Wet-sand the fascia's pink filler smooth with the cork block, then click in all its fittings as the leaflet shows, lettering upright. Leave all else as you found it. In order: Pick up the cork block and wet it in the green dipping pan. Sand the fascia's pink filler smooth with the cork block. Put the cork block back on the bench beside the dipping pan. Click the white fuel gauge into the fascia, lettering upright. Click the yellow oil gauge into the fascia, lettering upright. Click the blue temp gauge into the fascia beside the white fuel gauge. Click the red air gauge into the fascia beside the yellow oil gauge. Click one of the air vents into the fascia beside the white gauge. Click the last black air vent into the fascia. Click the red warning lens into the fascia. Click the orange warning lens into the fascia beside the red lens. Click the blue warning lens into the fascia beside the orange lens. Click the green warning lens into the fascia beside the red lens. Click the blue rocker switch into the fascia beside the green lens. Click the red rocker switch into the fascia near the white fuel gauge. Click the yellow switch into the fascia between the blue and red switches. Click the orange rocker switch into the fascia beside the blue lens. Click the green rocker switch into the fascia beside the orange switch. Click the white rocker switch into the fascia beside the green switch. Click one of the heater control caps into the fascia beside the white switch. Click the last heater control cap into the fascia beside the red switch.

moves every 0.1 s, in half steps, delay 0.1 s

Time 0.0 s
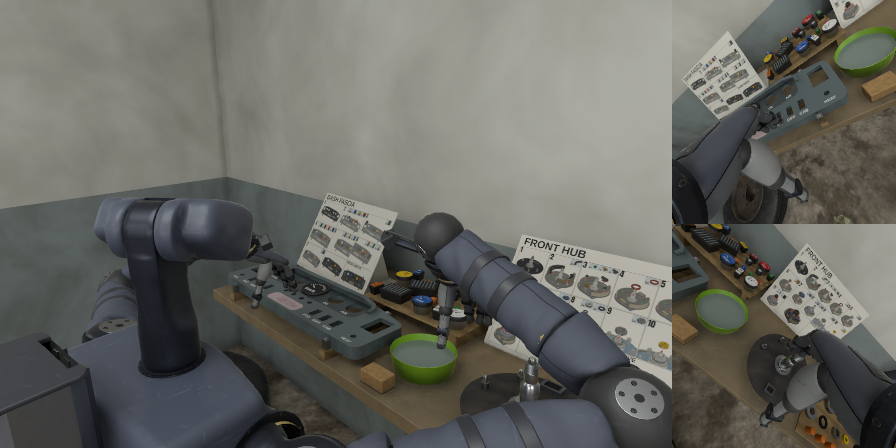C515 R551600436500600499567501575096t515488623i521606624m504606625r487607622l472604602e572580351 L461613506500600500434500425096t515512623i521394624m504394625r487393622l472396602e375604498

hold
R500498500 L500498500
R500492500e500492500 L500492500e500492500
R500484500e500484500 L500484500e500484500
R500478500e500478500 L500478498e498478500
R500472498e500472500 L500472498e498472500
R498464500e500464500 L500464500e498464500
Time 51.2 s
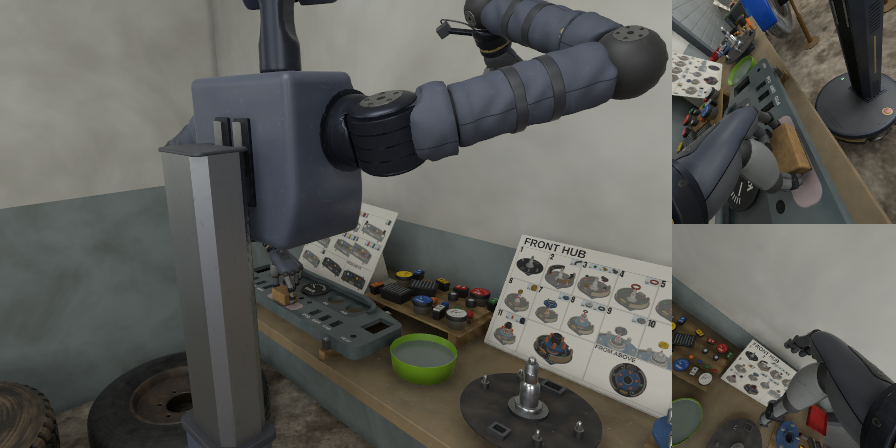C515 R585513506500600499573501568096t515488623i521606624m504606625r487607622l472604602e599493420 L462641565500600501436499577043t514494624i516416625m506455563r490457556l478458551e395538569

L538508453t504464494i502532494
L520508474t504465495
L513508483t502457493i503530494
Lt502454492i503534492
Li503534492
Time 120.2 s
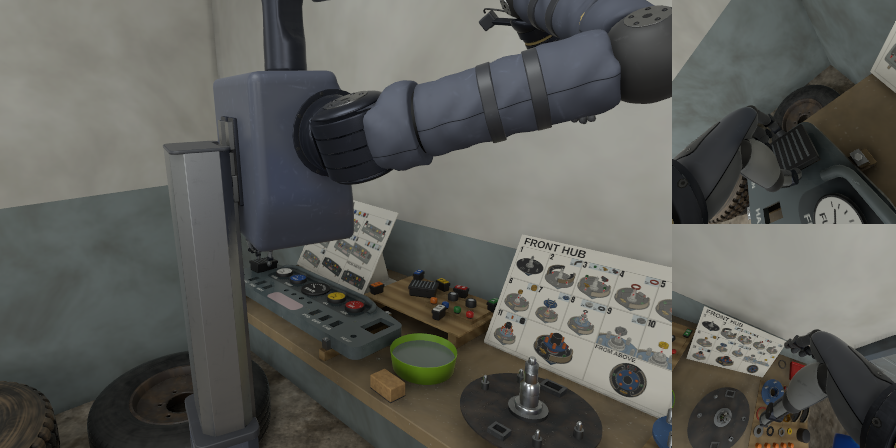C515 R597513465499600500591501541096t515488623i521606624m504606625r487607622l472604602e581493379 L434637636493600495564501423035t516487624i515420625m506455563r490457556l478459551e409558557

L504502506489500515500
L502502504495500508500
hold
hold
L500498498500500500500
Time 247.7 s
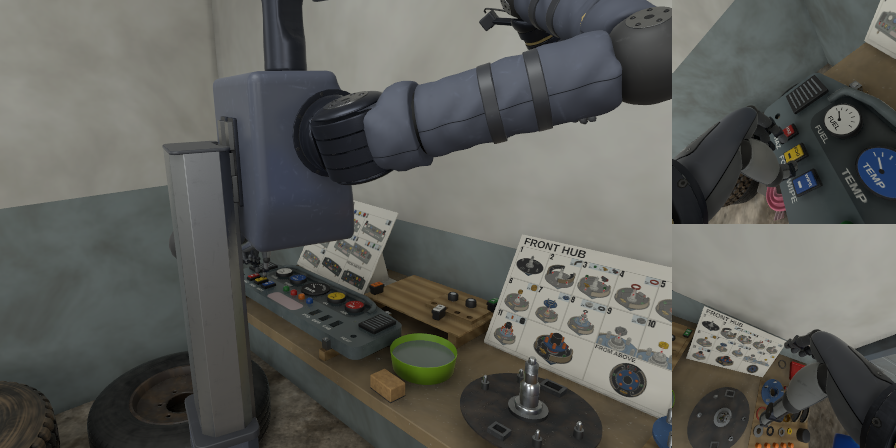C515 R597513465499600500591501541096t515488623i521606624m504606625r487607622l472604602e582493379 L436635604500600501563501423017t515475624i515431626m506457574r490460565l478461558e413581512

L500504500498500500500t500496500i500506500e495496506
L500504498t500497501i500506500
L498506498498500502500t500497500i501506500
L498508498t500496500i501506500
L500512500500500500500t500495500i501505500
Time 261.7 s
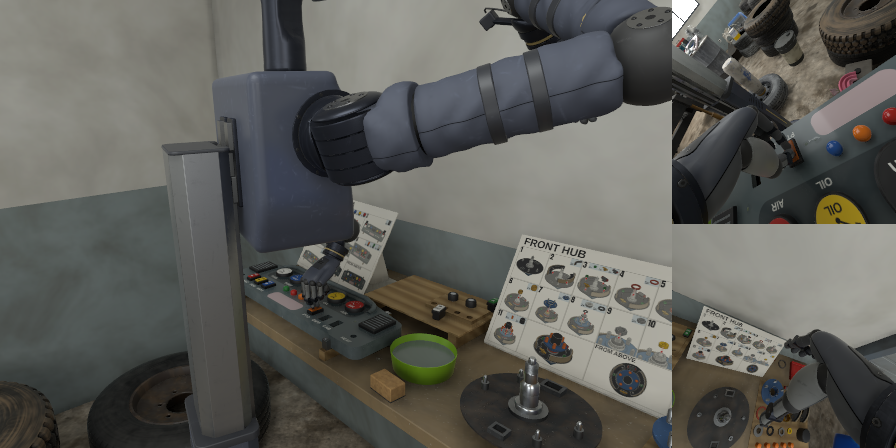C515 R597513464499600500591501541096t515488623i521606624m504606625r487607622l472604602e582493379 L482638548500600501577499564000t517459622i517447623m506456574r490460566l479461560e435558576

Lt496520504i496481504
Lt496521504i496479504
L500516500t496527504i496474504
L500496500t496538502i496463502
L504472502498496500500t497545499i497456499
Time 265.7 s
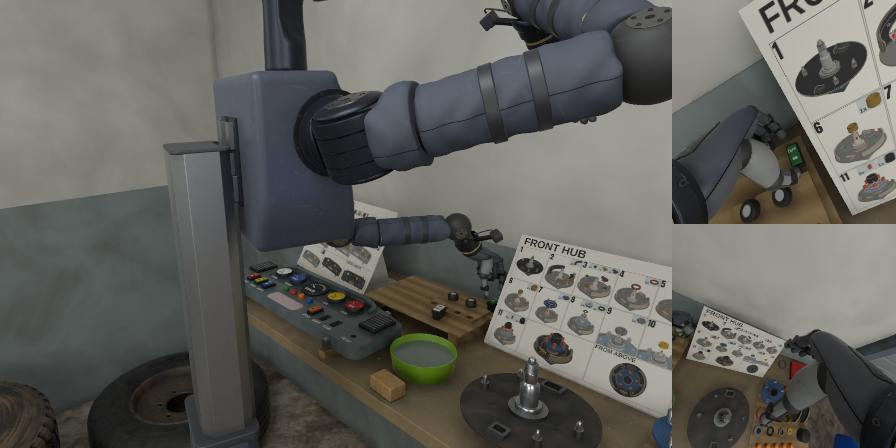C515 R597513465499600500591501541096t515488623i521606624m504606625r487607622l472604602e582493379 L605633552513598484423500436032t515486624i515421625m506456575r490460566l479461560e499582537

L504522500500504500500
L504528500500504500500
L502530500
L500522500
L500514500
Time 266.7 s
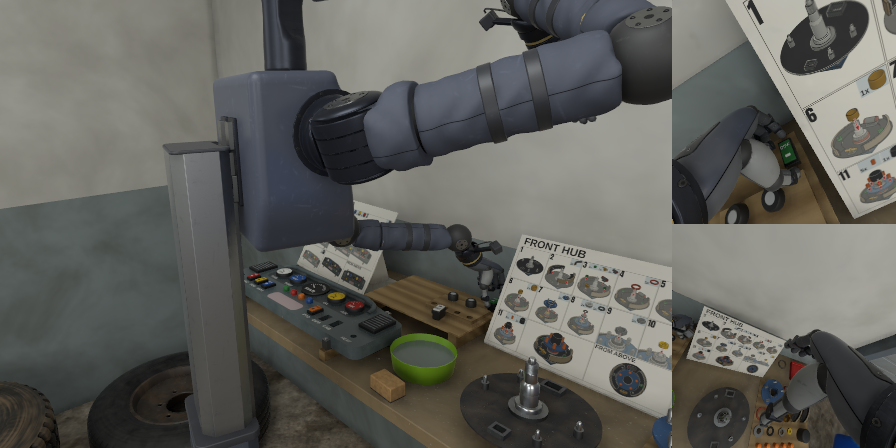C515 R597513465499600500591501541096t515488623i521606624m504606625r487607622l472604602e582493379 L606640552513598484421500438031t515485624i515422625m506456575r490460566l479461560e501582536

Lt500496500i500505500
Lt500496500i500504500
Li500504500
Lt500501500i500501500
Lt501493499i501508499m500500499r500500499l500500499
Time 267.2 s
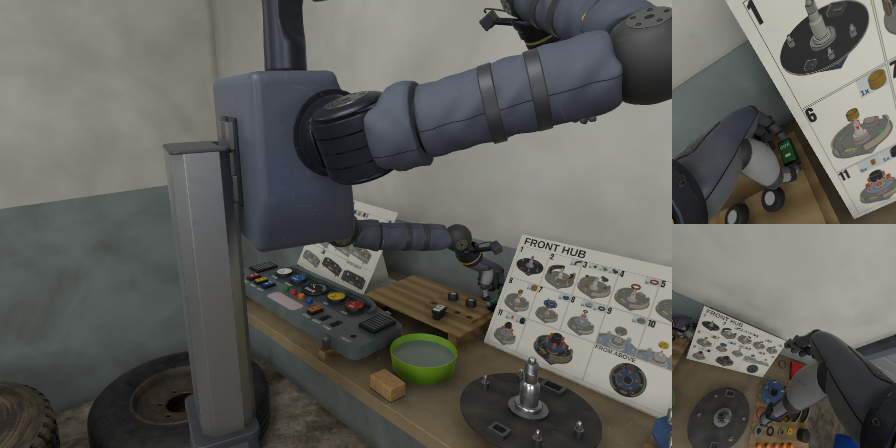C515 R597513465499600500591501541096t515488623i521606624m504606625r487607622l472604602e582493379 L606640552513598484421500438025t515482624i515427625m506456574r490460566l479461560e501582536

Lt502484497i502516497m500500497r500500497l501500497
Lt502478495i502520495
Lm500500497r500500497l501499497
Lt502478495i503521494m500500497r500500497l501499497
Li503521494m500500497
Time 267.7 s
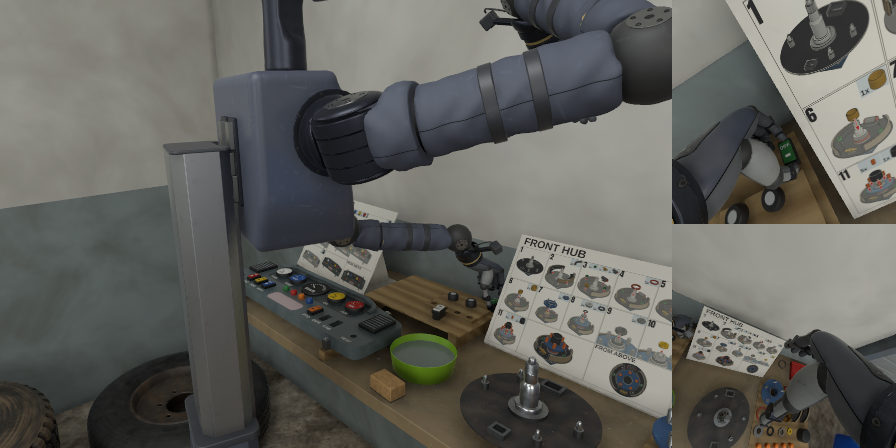C515 R597513465499600500591501541096t515488623i521606624m504606625r487607622l472604602e582493379 L606640552513598484421500438022t515480624i515428625m506456570r490460562l479460555e501582536

Lm500500497r500500497l500500498
hold
Lm500500497r500499497l500500498
L500488500
L500464500m500500497r500499498l500499498
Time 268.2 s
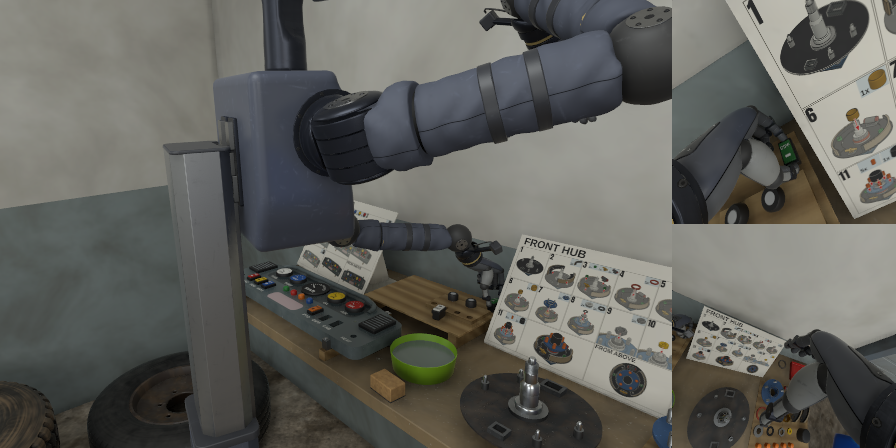C515 R597513465499600500591501541096t515488623i521606624m504606625r487607622l472604602e582493379 L606639552513598484421500438022t515480624i515429625m506456566r490459558l479460553e501582536

L486444501e478504522
L464438497e457508540
L433452490t501478495m500499498r500499499l500499499e432520530
L401476488e405534510
L380496486
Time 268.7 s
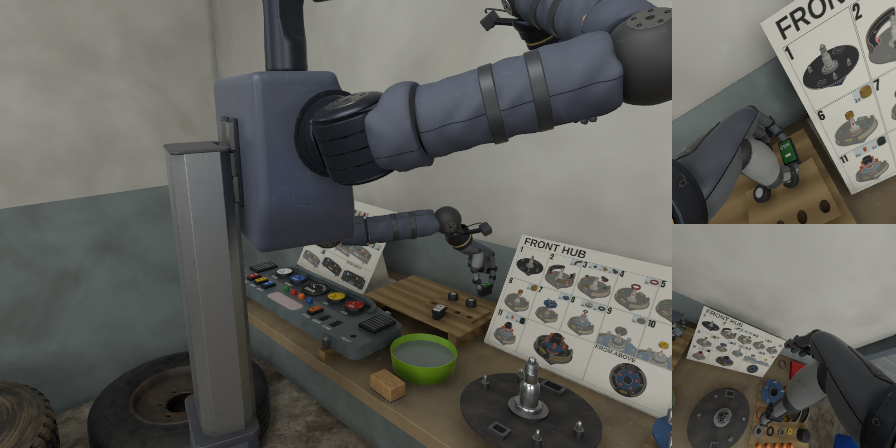C515 R597513465499600500591501541096t515488623i521606624m504606625r487607622l472604602e582493379 L592627551513598484421500438023t515480624i515429625m506455563r490458556l478458551e486586542

L374502484r499499499
L374502484
L374502486
L374502486498498500500t502479495i502520495r500499500
L374502486e374482503
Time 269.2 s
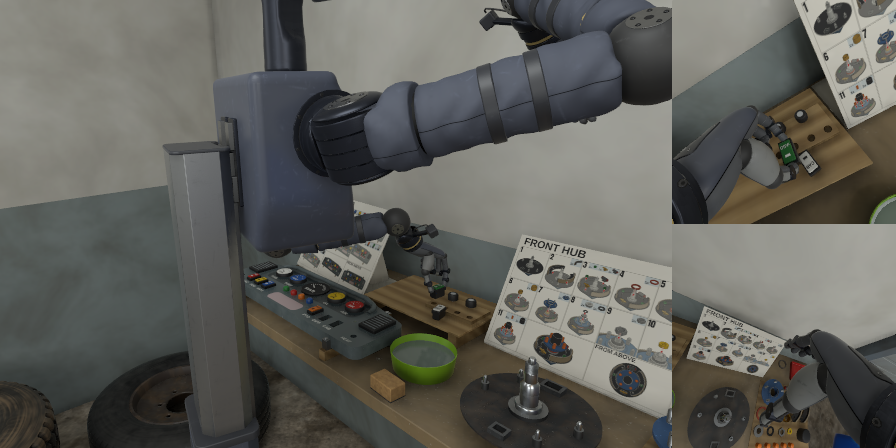C515 R597513465499600500591501541096t515488623i521606624m504606625r487607622l472604602e582493379 L558627547513598484422500438023t514480624i515429625m506455562r490457556l478458551e452590543

L374502484e374468503
L374502484t502480496i503519495e375458498
L374502484t502481496i503518495e375448492
L376500484t502482496e379436488
L376500484i502518496e382424484
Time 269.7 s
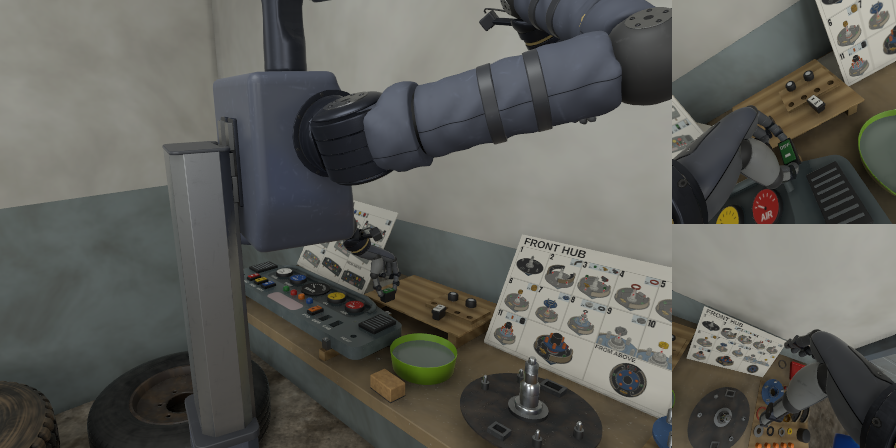C515 R597513465499600500591501541096t515488623i521606624m504606625r487607622l472604602e582493379 L524627544514598484422500437023t515480624i515428625m506455562r490457556l478458551e418577542

L376502484e388414475
L380502486t502480495i503519495e399408468
L386502485500498500500t501481496i503519495e412404461
L405512488t501482496i502518495
L433530492
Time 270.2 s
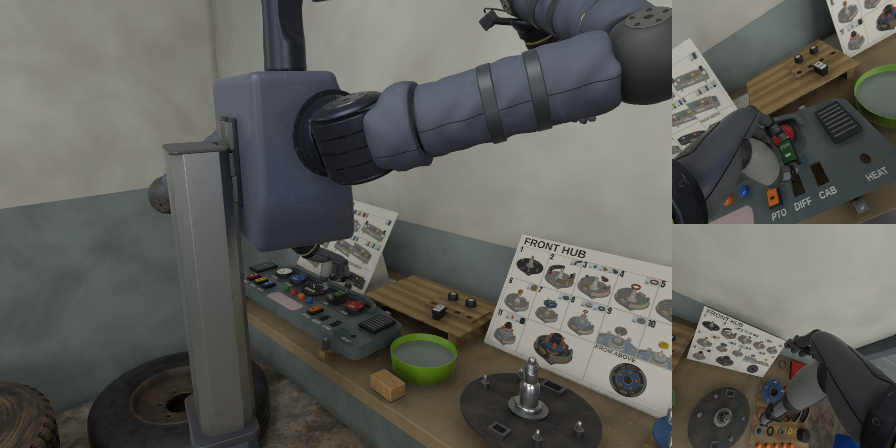C515 R596513465499600500591501541096t515488623i521606624m504606625r487607622l472604602e582493379 L494628540514598484423501437023t515479624i515428625m506455562r490457556l478458551e392553534

L461540495
L486536499500500502500
L498524500
hold
hold
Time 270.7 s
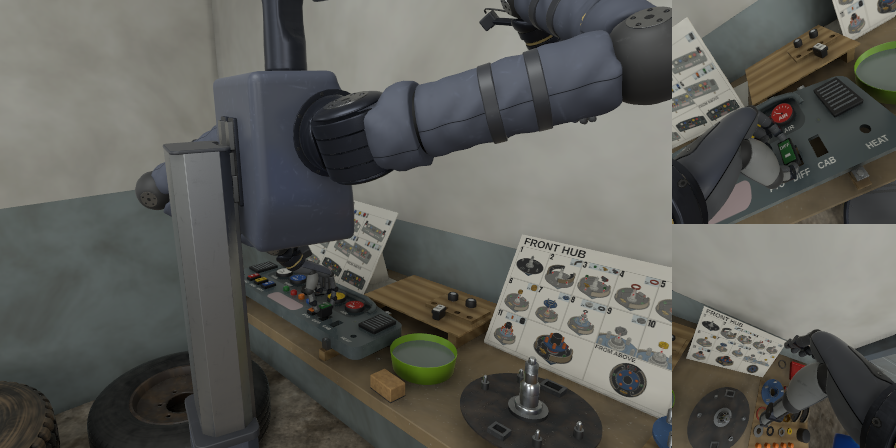C515 R597513465499600499591501541096t515488623i521606624m504606625r487607622l472604602e582493379 L489635540513598484423500437023t515480624i514428625m506455562r490457556l478458551e390553529

hold
L500502498
L502506498502502502500
L502508500
L502510500
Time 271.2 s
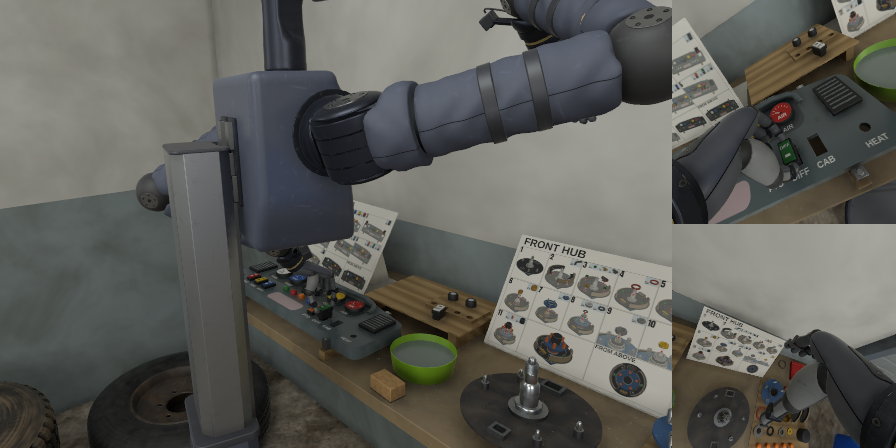C515 R597513465499600500591501541096t515488623i521606624m504606625r487607622l472604602e582493379 L489636540512598485422500437023t515480624i514428625m506455562r490457556l478458551e391554529

L500514500
L500518500
L500518500
L500514500
L500508500
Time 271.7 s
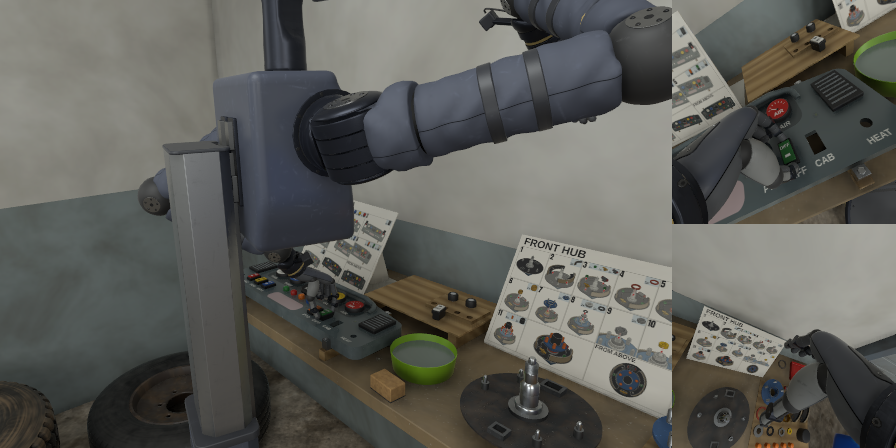C515 R597513465499600500591501541096t515488623i521606624m504606625r487607622l472604602e582493379 L489641540512598484422500437023t515480624i514428625m506455562r490457556l478458551e392557528

hold
hold
Lt500486497i503514497
Lt500495499i501505499
Lt500501500i500499500
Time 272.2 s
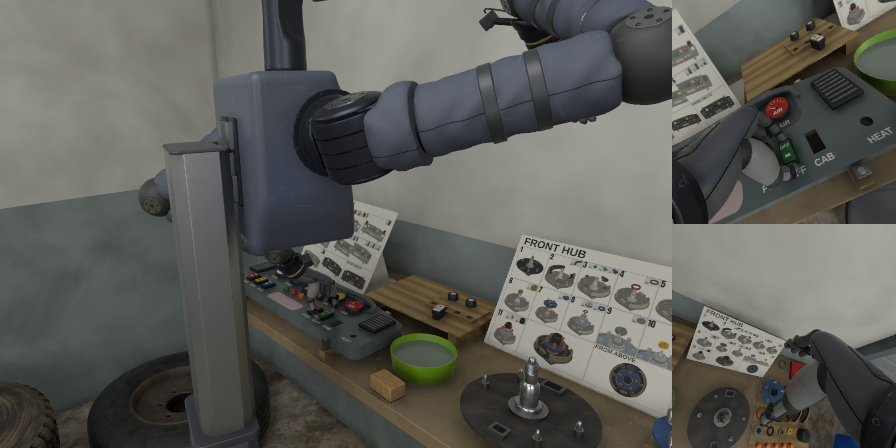C515 R597513465499600500591501541096t515488623i521606624m504606625r487607622l472604602e582493379 L489641540512598485422500437023t514480624i515428625m506455562r490457556l478458551e392557528

Lt500502500i499498500
Lt500503500i499497500
Lt500504500i499496500
Lt500504500i500495500m500501505r500502503l500501504
Li501497500m500501506l500501503
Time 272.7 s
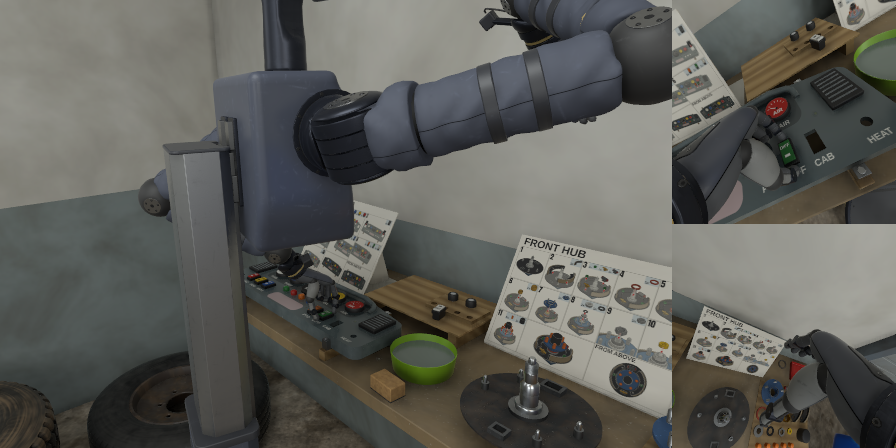C515 R597513465499600500591501541096t515488623i521606624m504606625r487607622l472604602e582493379 L489641540512598485422500437031t514485624i514423625m506456563r490457557l478459551e392557528

Lt501501500i501498500m500499507r500502507l501502505
Lm500500506r500500504l500500503
L500496500m500500505r500500503l500499503
L500478500m500501504r500500502l500500502
L500460500r500500502
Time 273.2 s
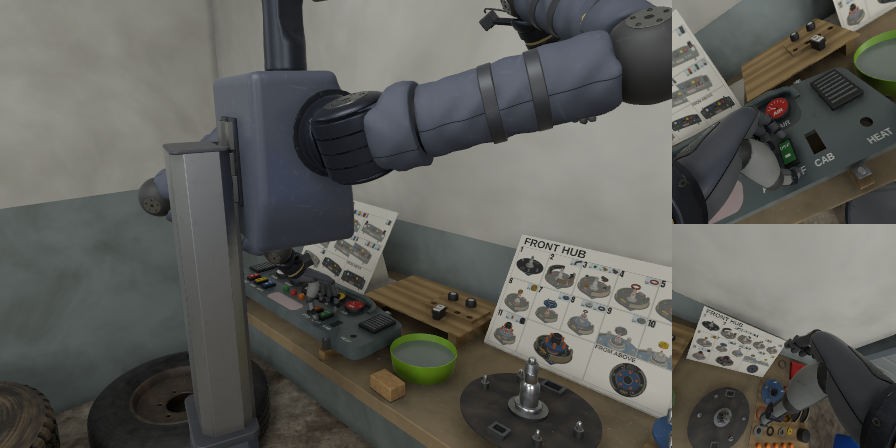C515 R597513465499600500591501541096t515488623i521606624m504606625r487607622l472604602e582493379 L489639540512598485422500437032t515486624i515421625m506456573r490459563l478459557e392556528

L498472498506500503500r500500502
L500492498511500509500t500496500i500504500r500501502l501501502
L502502498513500511500t500488500i500512500e507518485
L502502498513500511500t500488500i500512500
L502502498515500511500t500489500i501512500
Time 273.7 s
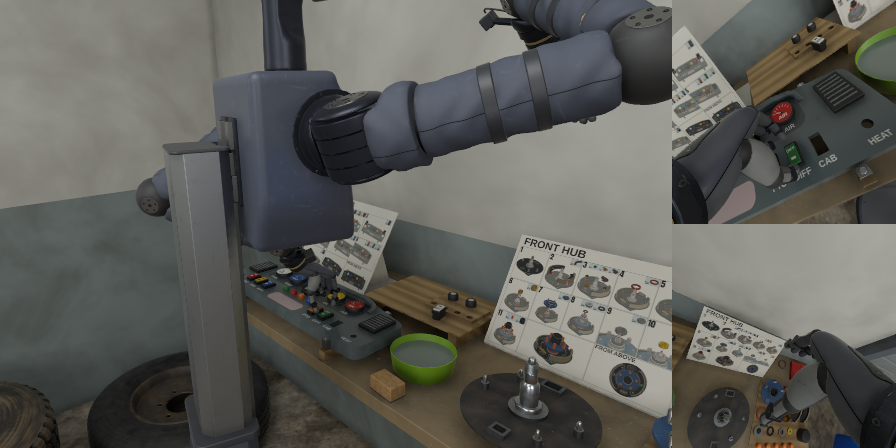C515 R597513465499600500591501541096t515488623i521606624m504606625r487607622l472604602e582493379 L489636540505600494422500437018t515477624i515430625m506457574r490460566l479461559e392557525

L502502498513500511500t500492500i500505500
L500502498509500507500t500498500i501505500
L500502498t500497500i500503500
L500506500t500497499i500505499
L500512502t501486496i502514495m500500497r500499498l500500498
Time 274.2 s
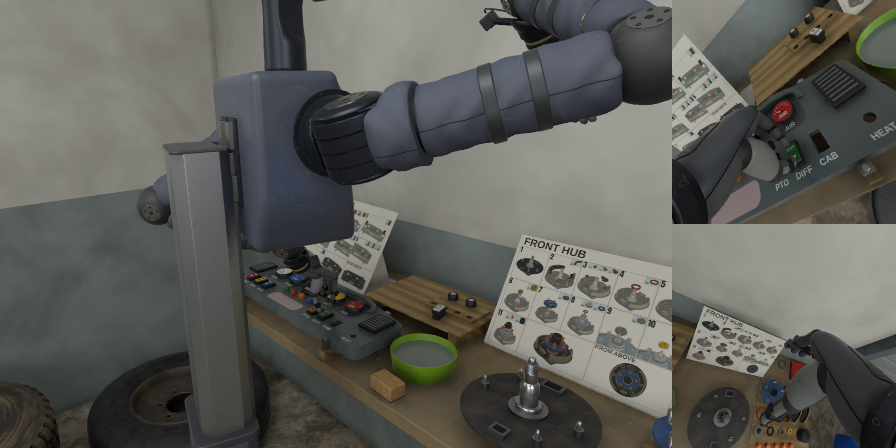C515 R597513465499600500591501541096t515488623i521606624m504606625r487607622l472604602e582493379 L489636539500600500422500437007t515469624i515439625m506457574r490460566l479461559e393560522

L500516500t500498499i500503499m499500500r500499500l501500500
L500518500t500493498i501507498m500500498r500500499l500500499
L500516500t501490497i502509497m500500497r500500497l500500497
L498520500t501492498i501506498l501500497
L498520502t500508503i498489503m500500502r500500502l500500502
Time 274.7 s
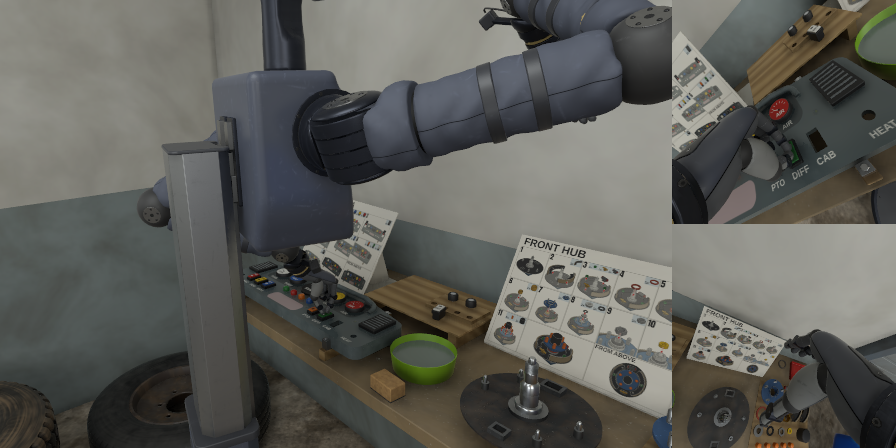C515 R596513464499600500591501541096t515488623i521606624m504606625r487607622l472604602e582493379 L489638539501600500422501438000t514460621i518450622m506456570r490460562l479461556e394561521

L498522504t501510504m500500502r500500502l500500502
Lt501512504m500500502r500500502
Lt502513504i498489503m500500502r500500501l500500501
Lt502513504i498489503
Lt503514504i498489503
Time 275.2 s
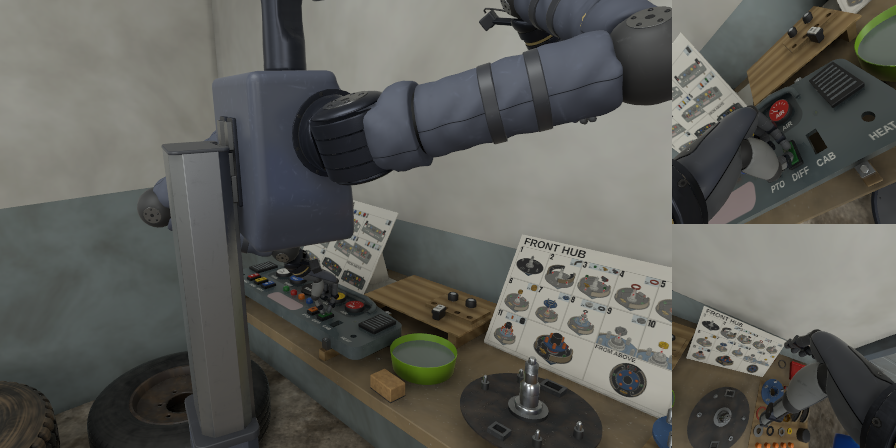C515 R596513464499600500591501541096t515488623i521606624m504606625r487607622l472604602e582493379 L489638539501600500422501438000t514463622i516444623m506456574r490460565l478461559e394562521

L494522502t503520504i497483503
L496502502t504532503i498472502
L500480500t505540500i499465500
L518454500500498498500t502528498i500484499e499498512
L540440501t498500499i501502500e516516519
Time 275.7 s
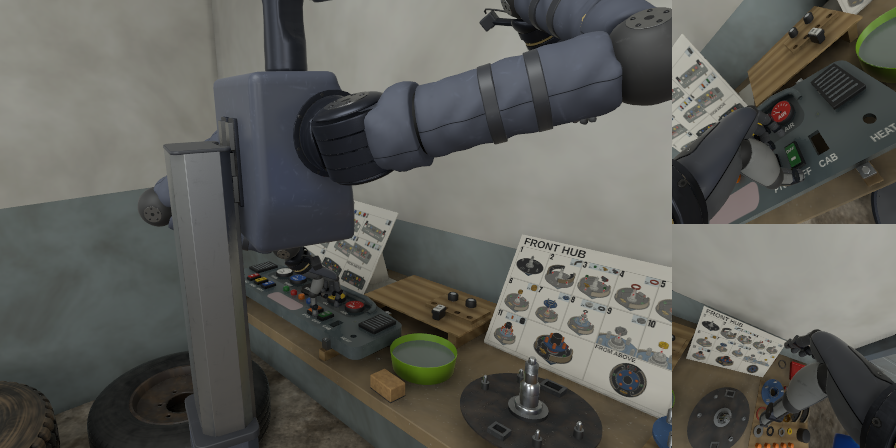C515 R597513465499600499591501541096t515488623i521606624m504606625r487607622l472604602e582493379 L491633540501600500422501437050t518499624i515411625m506456574r490460566l478461559e394561523

L574460502502494498500t497488500i500509500e553562514
L605486503500492500500i500507500e591598506
L619498508500490502500t499493500i500503500e614604500
L621498508500492502500e624592496
L619500506500492500500e628578493
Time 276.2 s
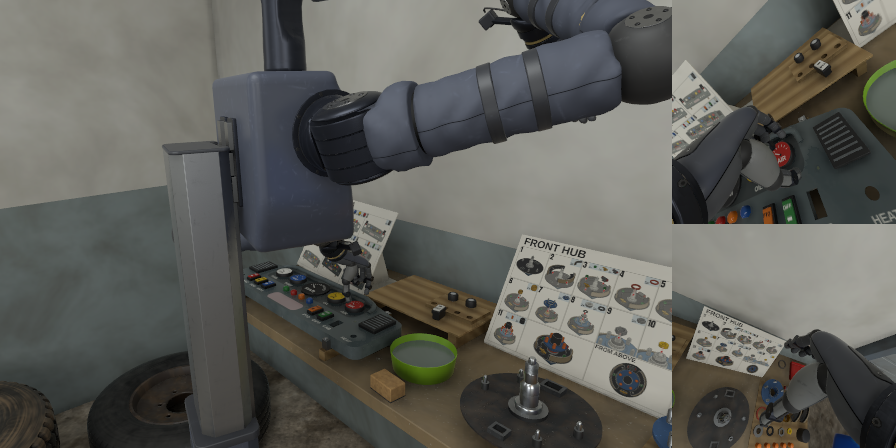C515 R597513465499600499591501541096t515488623i521606624m504606625r487607622l472604602e581493379 L518628540501600501427501432033t515486624i515421625m506456574r490460566l478461559e418583523

L617500504500490500500e630564493
L617498504500490500500
L619498504500492498500e627532509
L617498506500492498500e623516530
L609500509500490500500e616502542
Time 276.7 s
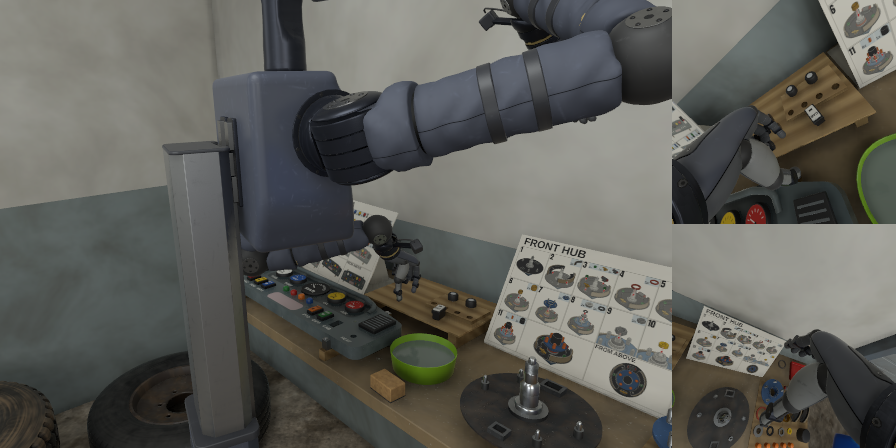C515 R597513465499600500591501541096t515488623i521606624m504606625r487607622l472604602e581493379 L550628541501600501433501426032t515486625i515421625m506456574r490460566l478461559e453595525

L591504506498492500500e596494538
L569508504500494500500e571490534
L536516503e538494521
L510520501e509498507
L500514498
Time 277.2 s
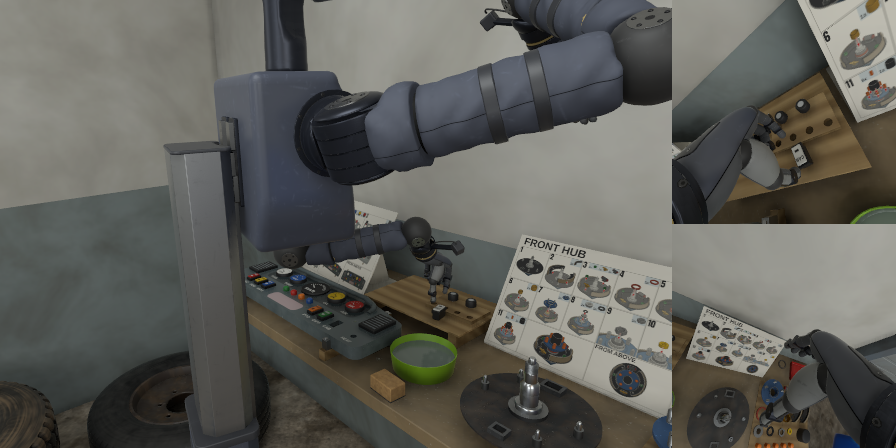C515 R597513465499600500591501541096t515488623i521606624m504606625r487607622l472604602e581493379 L565631542500600500437500423032t515486625i515421625m506456574r490460566l478461559e469594531

hold
hold
hold
L500512502
L502526504498500500500
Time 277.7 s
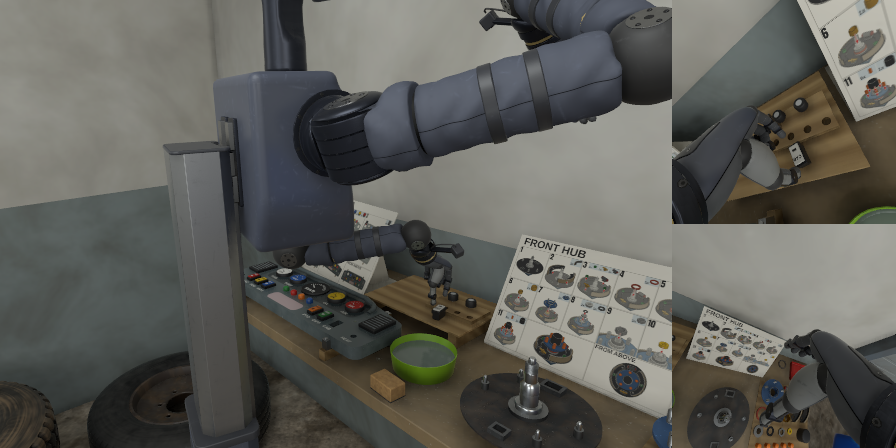C515 R597513465499600500591501541096t515488623i521606624m504606625r487607622l472604602e582493379 L566633542500600500437500423032t515486625i515421625m506456574r490460566l478461559e469594531

L500532502
L500530500
L500522500
L500514500
L500508500
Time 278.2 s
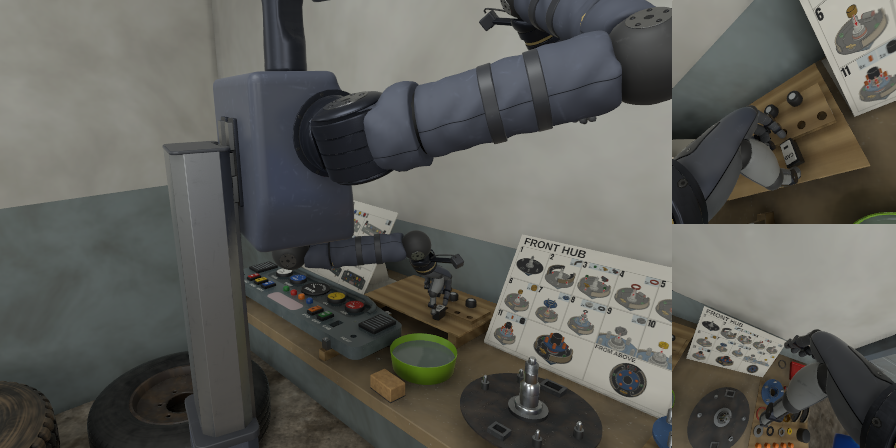C515 R597513465499600500591501541096t515488623i521606624m504606625r487607622l472604602e582493379 L566640542500600499437500423032t515486625i515421625m506456574r490460566l478461559e469594530

hold
hold
Lt500498500i500504500
Lt500491500i500505500
Li500505500
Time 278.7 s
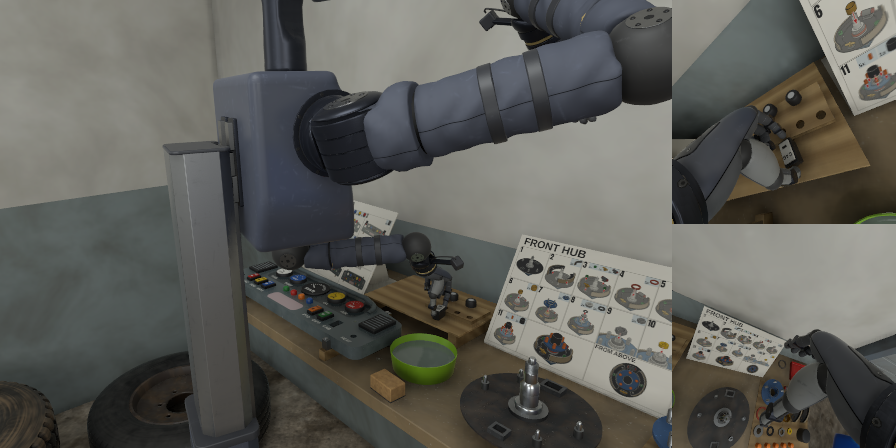C515 R597513465499600500591501541096t515488623i521606624m504606625r487607622l472604602e582493379 L566640542500600500437500423028t515483625i515424625m506456574r490460566l478461559e469594530

Lt500496500i500505500
Lt500498499
Lt501490498i502512498m500500498r500500498l500500498
Lt502481495i503519495m500500497r500500497l501500497
Lt502479495i503521495m500500497
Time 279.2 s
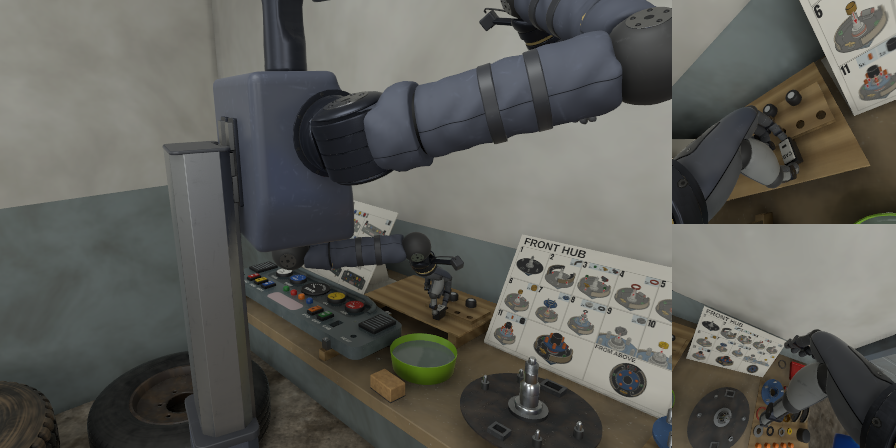C515 R597513465499600500591501541096t515488623i521606624m504606625r487607622l472604602e582493379 L566640542500600500437500423022t515479624i516427625m506456573r490460564l479461558e469594530

Lt502478494i502521494m500500497r500500497l501499497
Lm500500497r500500497
Lm500500497l500499498
Lt502479495m500500497r500500497l500500498
hold
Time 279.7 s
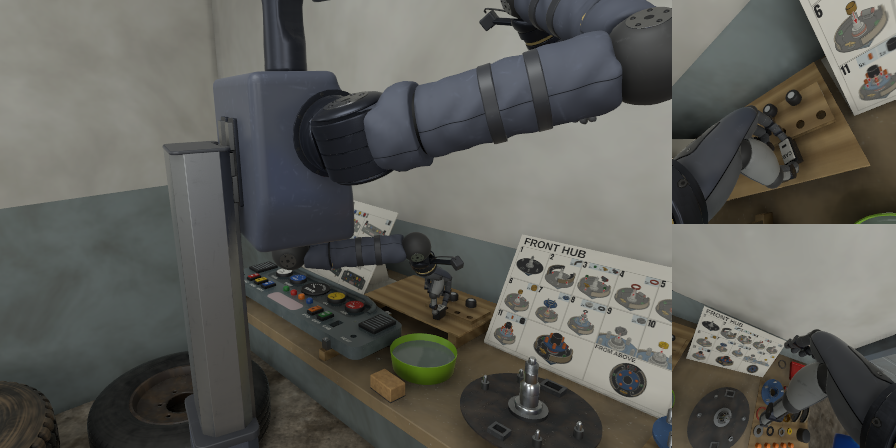C515 R597513465499600500591501541096t515488623i521606624m504606625r487607622l472604602e582493379 L566640542500600500437500423022t515478624i515427625m506456568r490460560l479460554e469594530

L500496500m500500497r500499497l500499498
L500474500
L496450498500502500500m500500497l500499498
L486440497500518500500m500499498r499499499l500499499
L473444494500536500500
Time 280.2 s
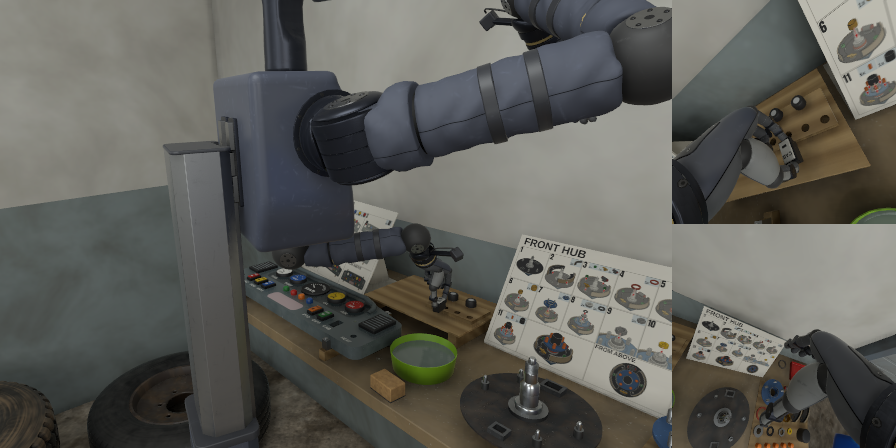C515 R597513465499600500591501541096t515488623i521606624m504606625r487607622l472604602e581493379 L565631542500600500432500426022t515479624i515428625m506456564r490459557l478459551e467593533

L461466493500552500500e441480565
L455488494500562500500m500499499r500498499e430470578
L451500492498566500500e428460580
L451500490498566500500e435450582
L451500490498566500500
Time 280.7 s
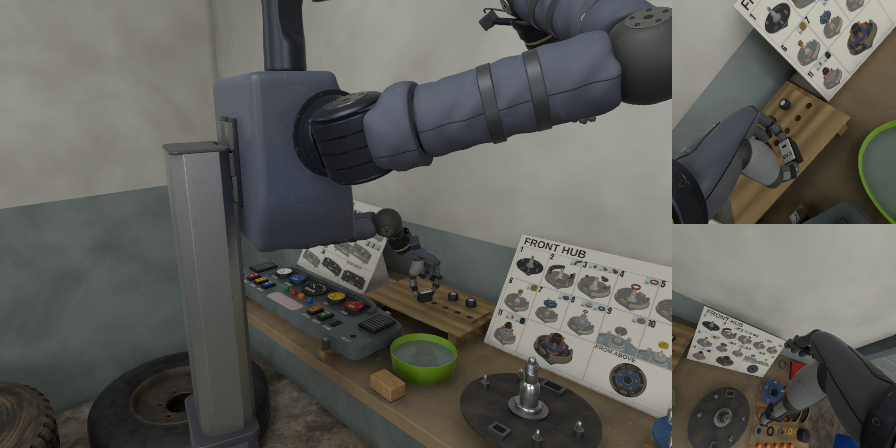C515 R597513465499600500591501541096t515488623i521606624m504606625r487607622l472604602e582493379 L553627540500600500404500473023t515479624i515428625m506455562r490457556l478458551e451585552

L453500492498568500500
L453502492498568500500
L453500492498566498500
L453500494498566498500
L451500494500566500500
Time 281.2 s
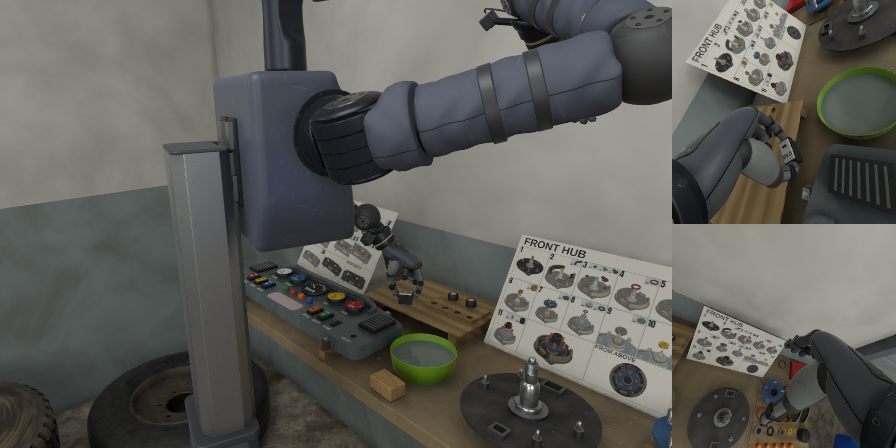C515 R597513465499600500591501541096t515488623i521606624m504606625r487607622l472604602e582493379 L540627538500600500407500536023t515479624i515428625m506455562r490457556l478458551e443566573

L453500494500566500500
L453502492498566500500
L453502492498566500500
L453500492498566502500
L453500492498568502500
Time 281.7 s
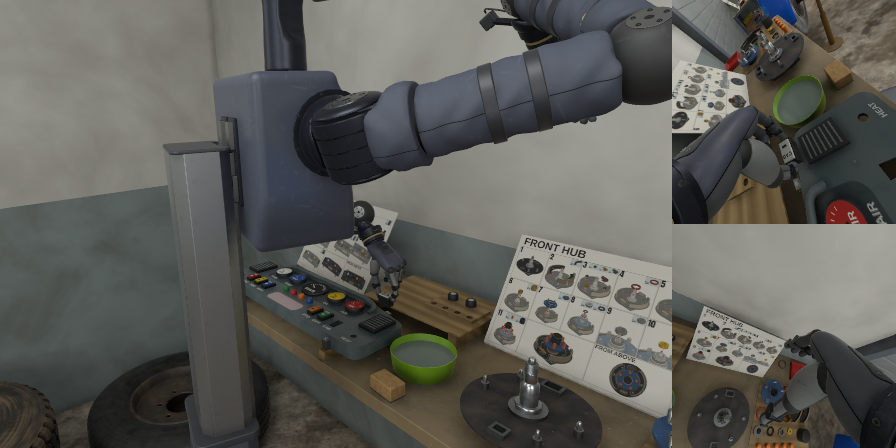C515 R597513465499600500591501541096t515488623i521606624m504606625r487607622l472604602e582493379 L526627535500600500445500583023t515479624i515428625m506455562r490457556l478458551e444554581

L453502494500568500500
L453502492500566500500
L453500492500566502500
L453500492500566502500
L453500492500566502500
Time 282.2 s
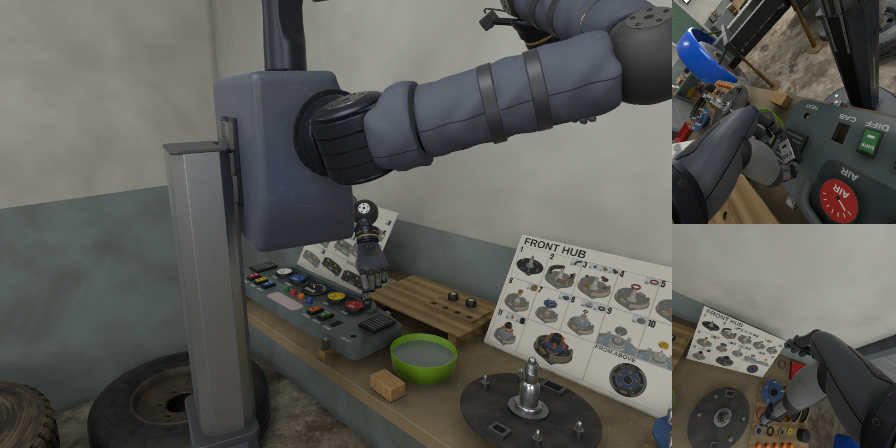C515 R597513465499600500591501541096t515488623i521606624m504606625r487607622l472604602e582493379 L513627534501600500504500600023t515479624i515428625m506455562r490457556l478458551e448554582

L453500490500566502500
L453502492500568502500
L453502492500568502500
L453506490500564502500
L459520493500554500500
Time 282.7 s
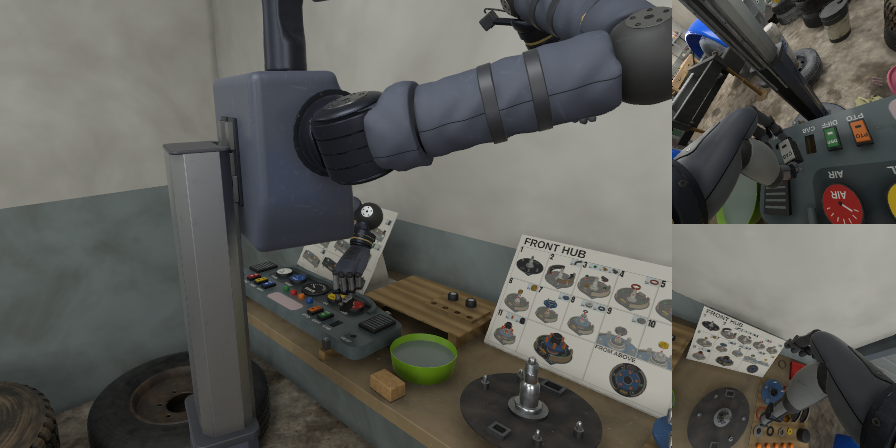C515 R597513465499600499591501541096t515488623i521606624m504606625r487607622l472604602e582493379 L500628531500600500562500578023t515479624i515428625m506455562r490457556l478458551e452556581

L469532495500544500500
L482536496502526502500
L494530499
L500516500500500500500
L500504500
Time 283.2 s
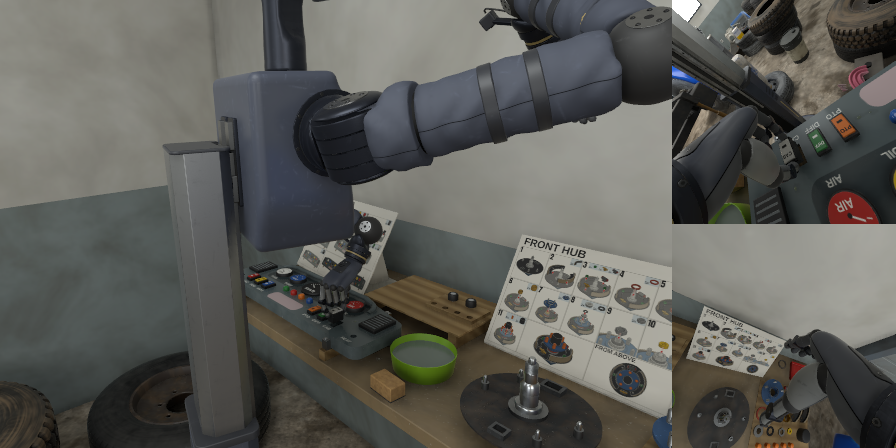C515 R597513465499600500591501541096t515488623i521606624m504606625r487607622l472604602e582493379 L496635530500600500577500563023t515479624i515428625m506455562r490457556l478458551e454560579

hold
hold
L500502500
L500506502502500500500
L500510502
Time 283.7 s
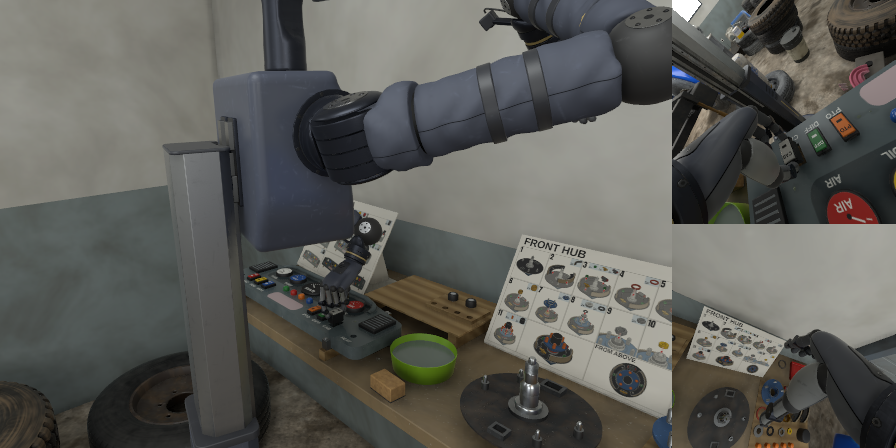C515 R597513465499600500591501541096t515488623i521606624m504606625r487607622l472604602e582493379 L496636531500600501577499564023t515479624i515428625m506455562r490457556l478458551e454560579

L500512500
L500514498
L500518498
L500518500
L500514500
